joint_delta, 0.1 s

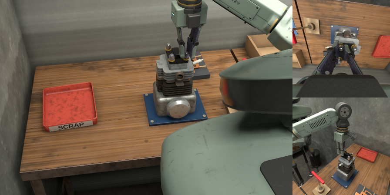R joints 57 117 -67 89 -61 111 45, 685 -43 248, 0 0 -100, 4 100 0, 13. Torso joints 606. Base. Camera -133 288 846, 73 -19 -66, -26 -97 -2

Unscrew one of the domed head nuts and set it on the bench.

R484461538504462535231494 B500500500
